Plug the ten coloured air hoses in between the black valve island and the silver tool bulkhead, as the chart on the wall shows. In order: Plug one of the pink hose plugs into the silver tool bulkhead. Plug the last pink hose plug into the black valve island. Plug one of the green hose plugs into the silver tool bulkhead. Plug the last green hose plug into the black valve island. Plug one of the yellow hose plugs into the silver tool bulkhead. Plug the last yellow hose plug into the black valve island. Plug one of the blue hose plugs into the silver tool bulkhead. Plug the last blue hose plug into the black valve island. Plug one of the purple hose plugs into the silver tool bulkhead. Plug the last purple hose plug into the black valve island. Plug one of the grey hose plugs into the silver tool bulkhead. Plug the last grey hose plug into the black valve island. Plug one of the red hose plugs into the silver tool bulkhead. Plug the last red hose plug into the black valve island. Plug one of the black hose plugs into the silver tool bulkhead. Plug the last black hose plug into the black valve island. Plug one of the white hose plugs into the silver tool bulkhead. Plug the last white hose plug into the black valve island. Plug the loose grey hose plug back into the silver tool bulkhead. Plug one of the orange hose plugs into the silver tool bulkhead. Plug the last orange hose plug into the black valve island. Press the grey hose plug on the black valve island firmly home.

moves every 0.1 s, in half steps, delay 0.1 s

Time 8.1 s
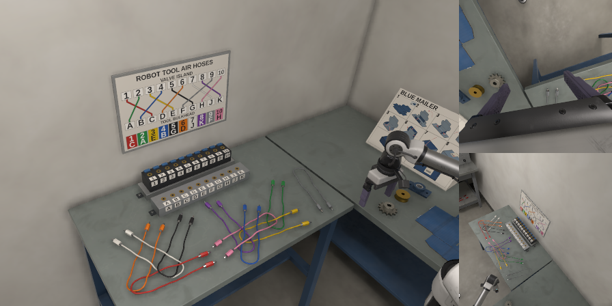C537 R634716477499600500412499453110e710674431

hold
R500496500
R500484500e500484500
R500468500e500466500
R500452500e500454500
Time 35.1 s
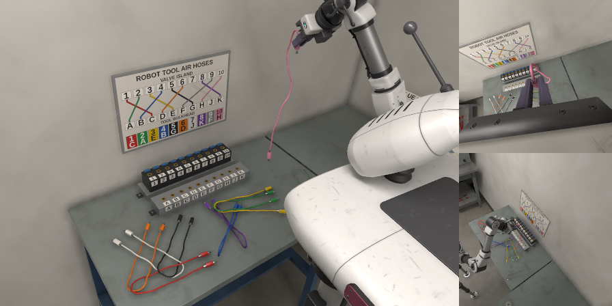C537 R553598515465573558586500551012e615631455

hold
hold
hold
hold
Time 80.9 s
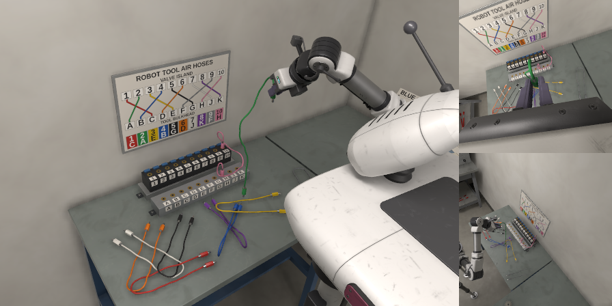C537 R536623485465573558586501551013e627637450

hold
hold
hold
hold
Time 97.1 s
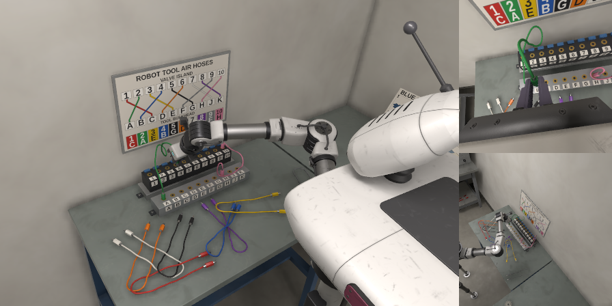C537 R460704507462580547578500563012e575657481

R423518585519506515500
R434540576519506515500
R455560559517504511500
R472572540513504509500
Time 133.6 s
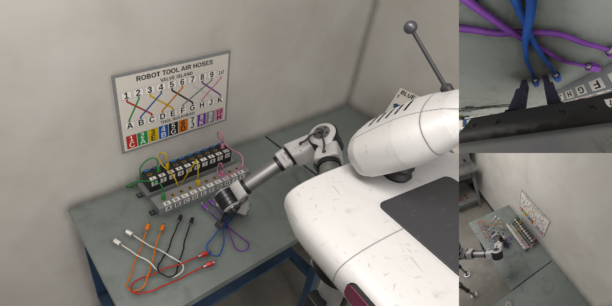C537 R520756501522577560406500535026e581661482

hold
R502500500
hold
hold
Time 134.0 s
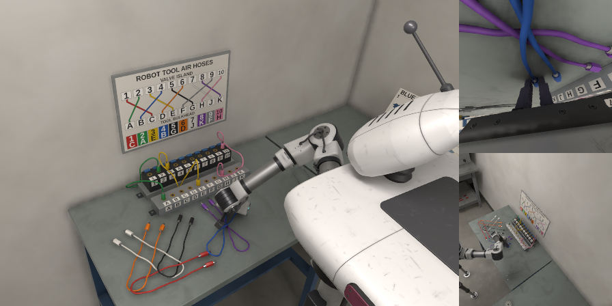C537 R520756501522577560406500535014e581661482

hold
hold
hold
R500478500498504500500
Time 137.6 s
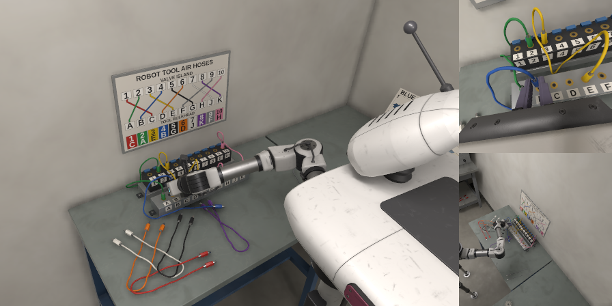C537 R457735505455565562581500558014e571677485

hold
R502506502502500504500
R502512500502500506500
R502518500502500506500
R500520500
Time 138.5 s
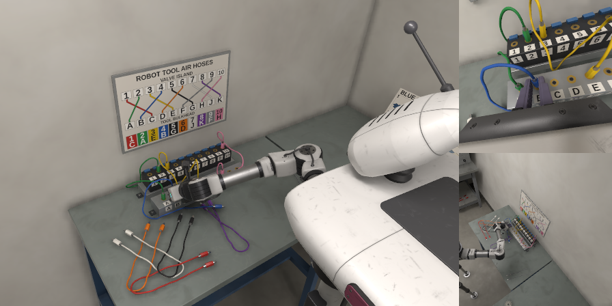C537 R458740505453562563581502558014e572683485

R500508500498500498500
hold
hold
R500514500
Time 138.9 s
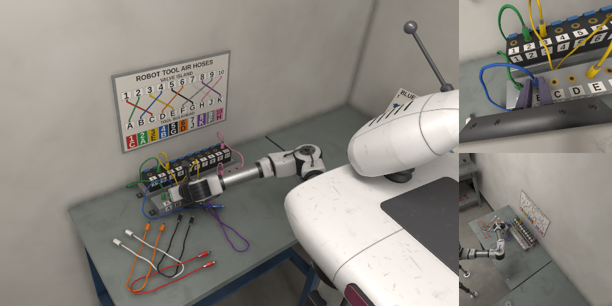C537 R458741505453562563581502558014e572683485

R500526500
R500534500e498514500
R500538500e496508500
R500530500
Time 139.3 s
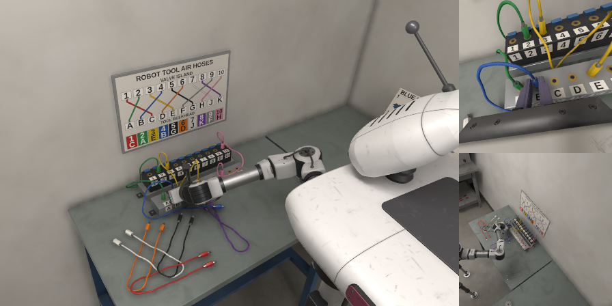C537 R458743505452560564581502558014e572685485

hold
hold
R500512500
R500498500
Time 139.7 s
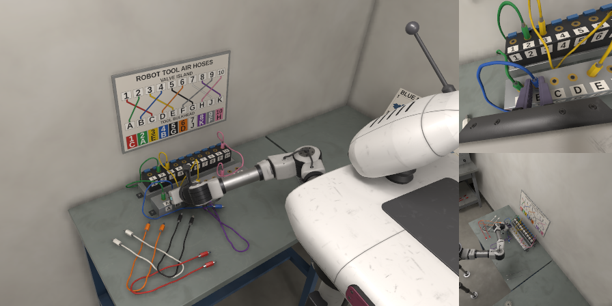C537 R458743505452560564581502558014e572685485

R500496500
hold
hold
R500498500500500500510
hold
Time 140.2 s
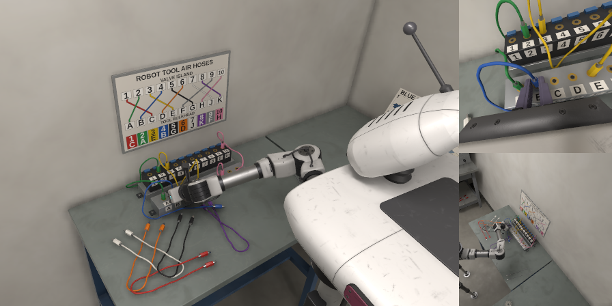C537 R458743505453563562581502558014e572683485

R500500500
hold
hold
hold
hold
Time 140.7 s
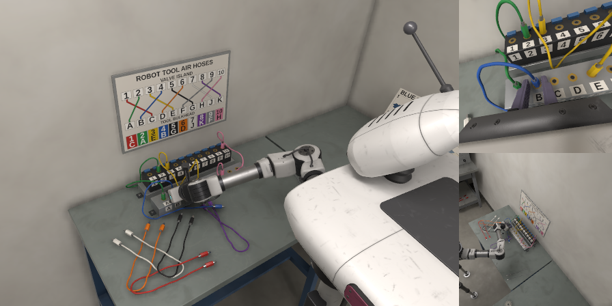C537 R458743505453563563581502558024e571683485

R511484487500498498500
R523466475500496494500
R536442464493488490500
R546430459483478485500
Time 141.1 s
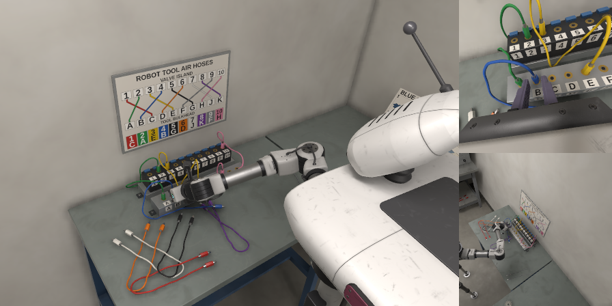C537 R460739503454564562580501560024e573680485

R552436467477468477500
R553454479472460472500
R552480491472456468500
R550500501472454466500
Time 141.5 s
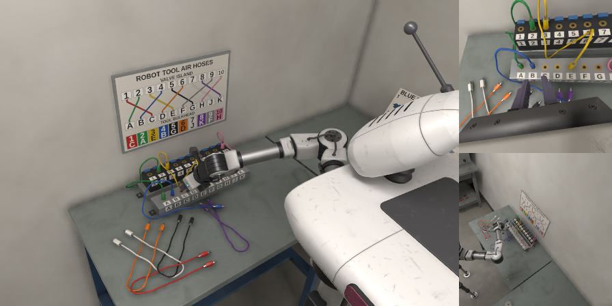C537 R472726496454580538563499578024e586665482

R548514507474452463500
R547518509478452461500
R547522509484452459500
R549526509488452457500
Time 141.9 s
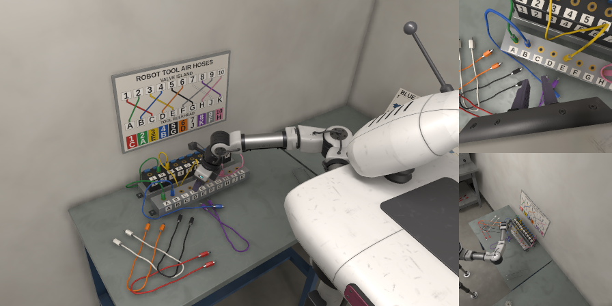C537 R482729497470595511533500594024e590662481

R549530509492454456500
R549532509494454456500
R547532509498454456500
R545530509502458460500
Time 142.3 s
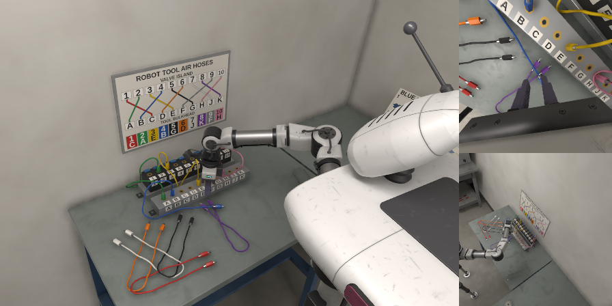C537 R492735500499600500499500600024e582662482

R535524508504466468500
R524518507505476476500
R512508503503488488500
hold
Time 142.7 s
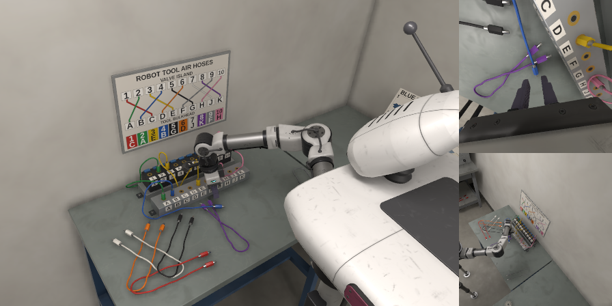C537 R499740501520598504477500597024e574662482

hold
R500500500500500500500
R500504500500500496500
R504522502503502484500
R510542501508502469500
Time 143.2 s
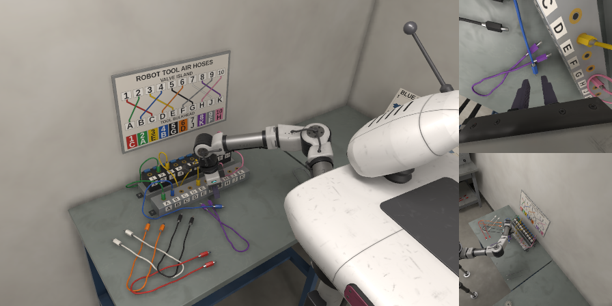C537 R499740501521598505477500597024e573662482

R512560501510502459500
R512564501510502461500
R508552500507502474500
R504534500503500486500
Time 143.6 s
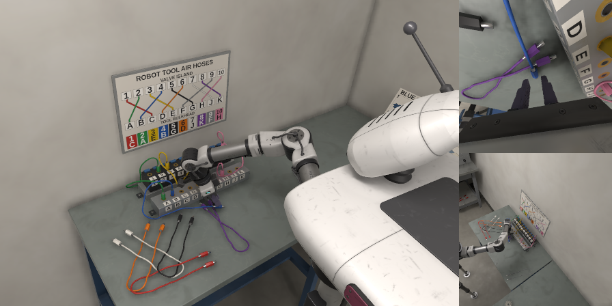C537 R501751501544589510478500598024e559666482

R500518500
hold
hold
hold
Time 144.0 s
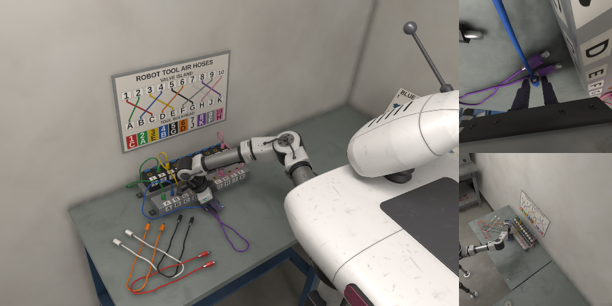C537 R501756501550586511478500598024e554670482

R496500500
R492500498
hold
hold
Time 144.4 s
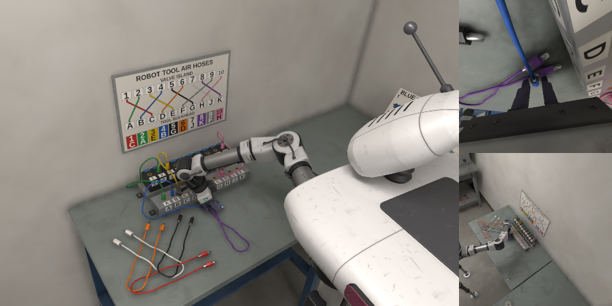C537 R501756501550586511478500598024e554670482

hold
R500500500500500500476
R500500498
hold
hold
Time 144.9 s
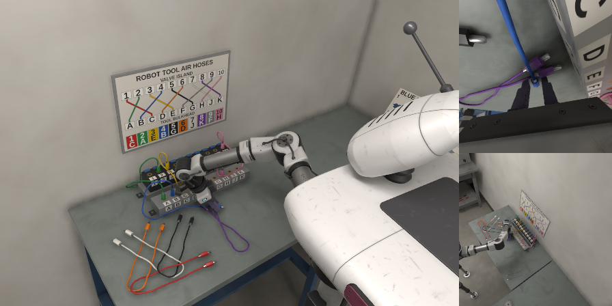C537 R500756501550586511478500598023e554670482

hold
hold
hold
hold
R500478500500504504500
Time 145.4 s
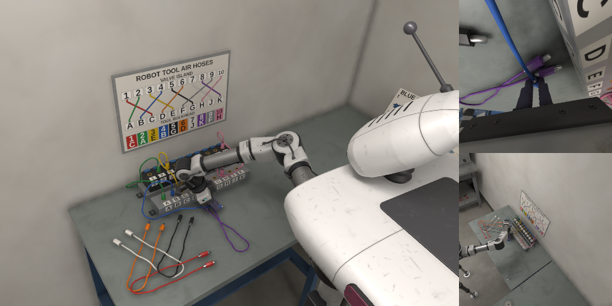C537 R500756501550586511478500598012e554670482

R500452500498508508500
R498424500497518518500
R494412498496528530500
R488412501498536540500
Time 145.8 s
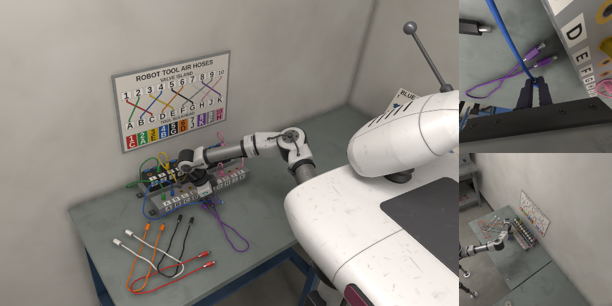C537 R500747501545589507484500599012e558665482

R482424501499540546500
R478434501503540550500
R476440499507540552500
R478442495511540551500
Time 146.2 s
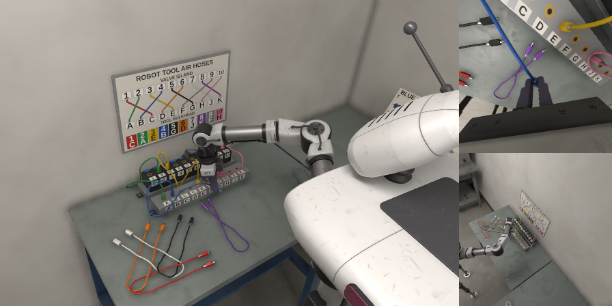C537 R497730501515599499512499599012e575657481

R480442493515540551500
R478444495519540549500e581488479
R472446504521538545500e563514488
R458452528520534539500e530520498
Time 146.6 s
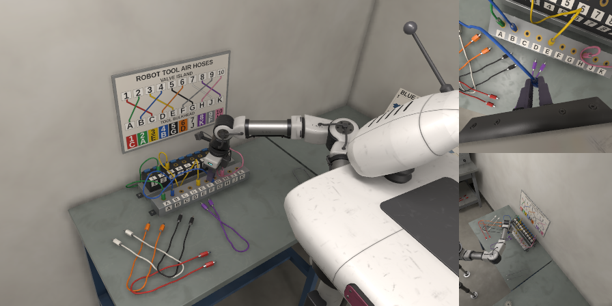C537 R492718500479597510541499591012e593653477

R443458555520530533500
R428462576520526529500
R421466589519524525500
R419472597521524523500
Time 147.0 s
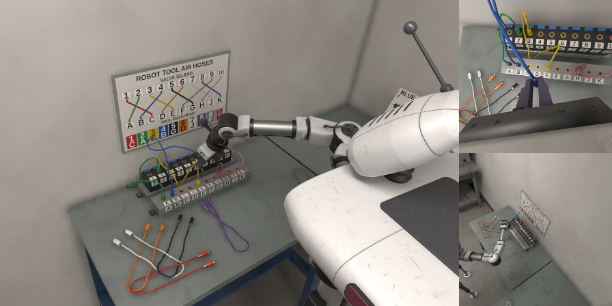C537 R481709510460587530561500580012e594655478

R421480597521524521500
R427502590523524521500
R436526580523524519500
R455552559519522515500
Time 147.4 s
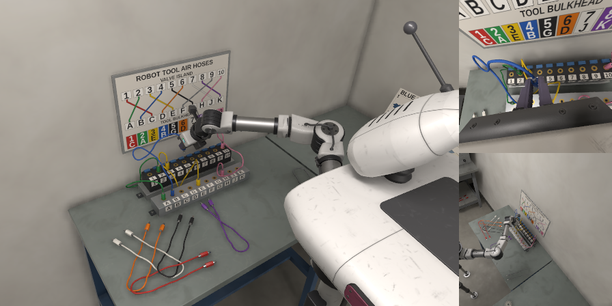C537 R464705529455575548573501568012e579658481

R472568540515516509500
R485572523510510505500
R495564510
R498550502502500502500
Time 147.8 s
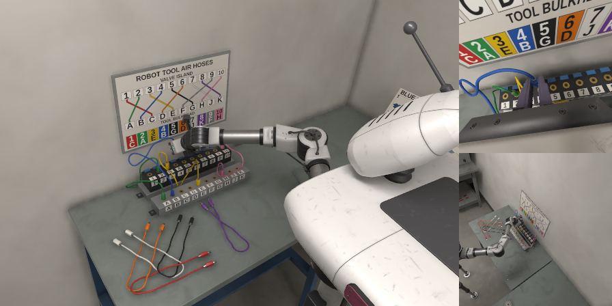C537 R457717538455565561581500559012e571667483

R500534500
R500518500
hold
hold
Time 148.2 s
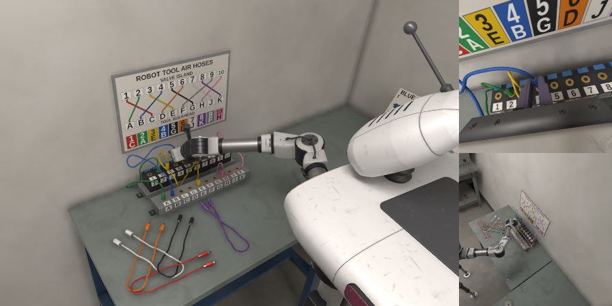C537 R457725539455564562581501559012e571672484

hold
hold
hold
R500508502500500502500
R502516504500500504500
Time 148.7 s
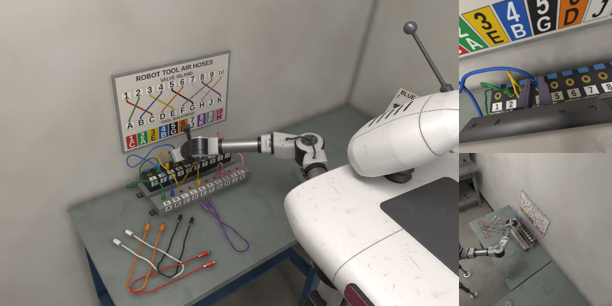C537 R457725539455565562581501559012e571672484

R502520504
R500522500
R500524500
R500524500
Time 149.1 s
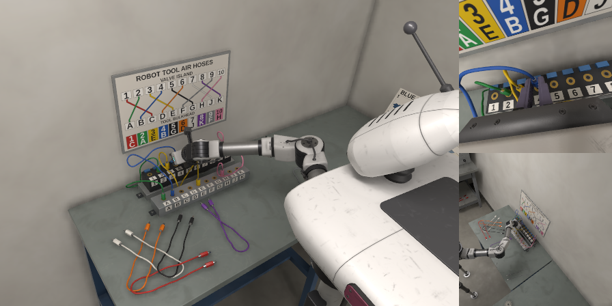C537 R457729539454564562581502559012e571675484

R500514500
hold
hold
R500522502
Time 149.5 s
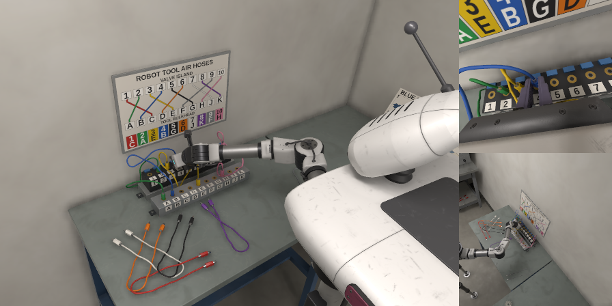C537 R457731539454563562581502559012e571676485

R500534502e494510500
R500538502
R498542502
R500536502
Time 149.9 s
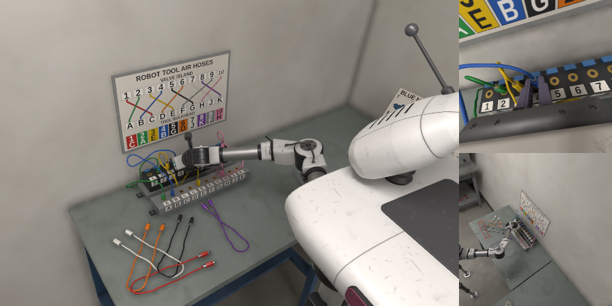C537 R457733539453562563581502559013e571677485

hold
hold
R500516500
R500500500
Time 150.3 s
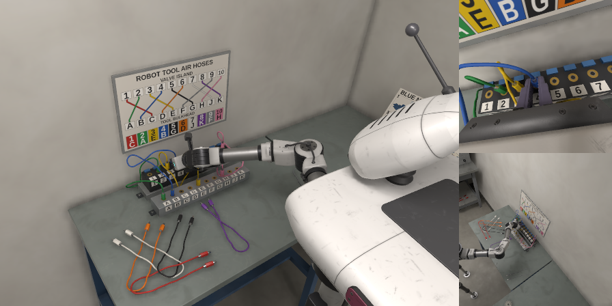C537 R457733539453561563581502559012e571678485

R500496500
R500494500
hold
hold
R500498500500500500512
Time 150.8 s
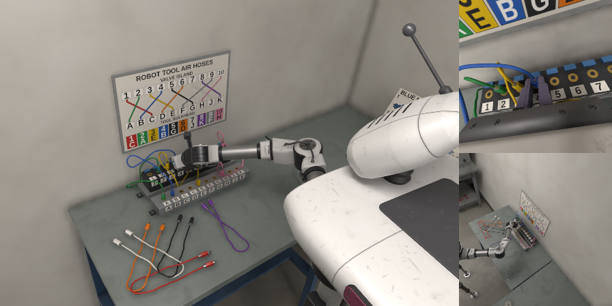C537 R457733539454564562581502559012e571677484

R500500500
hold
hold
hold
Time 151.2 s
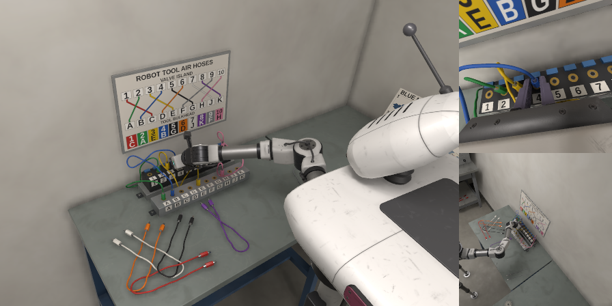C537 R457733539454564562581502559024e571677484

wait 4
R500502500
hold
hold
hold
R509484485500500498500
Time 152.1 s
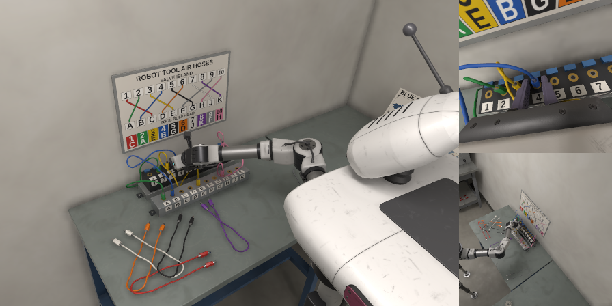C537 R457734539454564562581502559024e571677485

R520466471500498496500
R535442452496490494500
R547428439489480491500e561430487
R554424433485472487500e571418478
